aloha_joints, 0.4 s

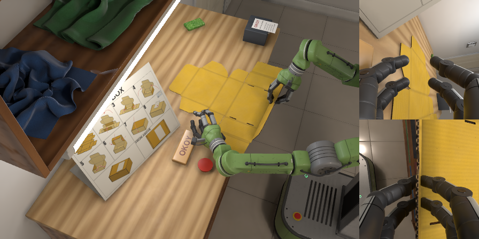R joints -17 -33 70 84 56 -123 66, 453 -21 903, 27 33 -91, 96 -7 26, 0, tips 19 -5 146, 18 7 146, -18 6 146, -18 -5 146. L joints 22 8 42 39 101 -79 99, 704 205 928, 70 -69 -18, -9 -34 94, 28, tips 18 22 146, 18 -22 147, -18 -22 147, -18 22 147. Torso joints 674. Base. Camera 472 967 1999, 22 -55 -81, -92 -38 0
[0.383, 0.137, 0.739, 0.686, 1.763, -1.373, 1.722, 0.22, 0.018, 0.022, 0.146, 0.018, -0.022, 0.147, -0.018, -0.022, 0.147, -0.018, 0.022, 0.147, -0.299, -0.578, 1.219, 1.466, 0.986, -2.150, 1.150, 0.00, 0.019, -0.005, 0.146, 0.018, 0.007, 0.146, -0.018, 0.006, 0.146, -0.018, -0.005, 0.146, 0.674, 0.000, 0.000, 0.000]

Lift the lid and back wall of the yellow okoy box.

[0.382, 0.133, 0.743, 0.689, 1.761, -1.369, 1.729, 0.23, 0.018, 0.022, 0.146, 0.018, -0.023, 0.147, -0.018, -0.022, 0.147, -0.018, 0.022, 0.147, -0.237, -0.478, 1.204, 1.368, 1.043, -2.167, 1.050, 0.00, 0.019, 0.027, 0.123, 0.018, -0.036, 0.111, -0.018, -0.038, 0.109, -0.018, 0.038, 0.109, 0.674, 0.000, 0.000, 0.000]
